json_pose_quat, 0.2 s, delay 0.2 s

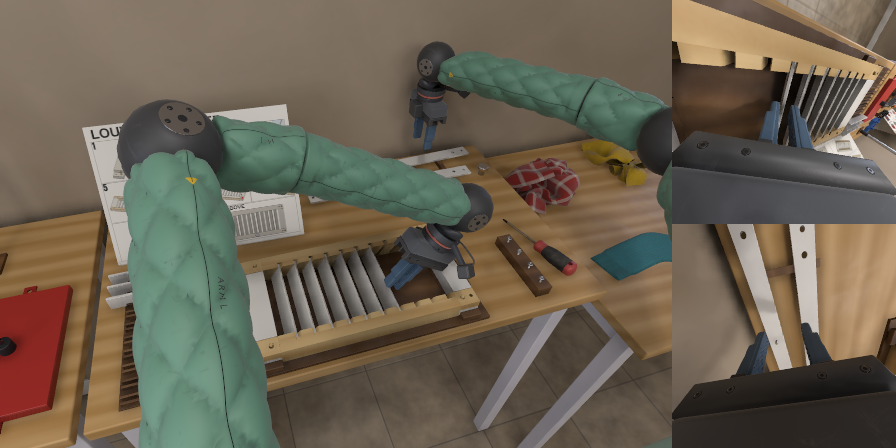R 997 -310 107, -1 1 -100, -100 -3 1, 47. L 613 -77 56, 1 57 -82, 1 82 57, 14. Base. Camera 139 193 736, 68 -21 -70, -29 -96 1
{"right": {"position": [0.997, -0.310, 0.107], "rotation": [0.001, -0.718, 0.696, 0.004], "gripper": 0.047}, "left": {"position": [0.613, -0.077, 0.056], "rotation": [0.004, 0.007, 0.954, 0.301], "gripper": 0.014}, "base": [0.000, 0.000, 0.000]}

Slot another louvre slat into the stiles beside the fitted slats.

{"right": {"position": [0.997, -0.309, 0.107]}, "left": {"position": [0.632, -0.030, 0.085], "rotation": [0.027, 0.100, 0.959, 0.263]}, "base": [0.000, 0.000, 0.001]}
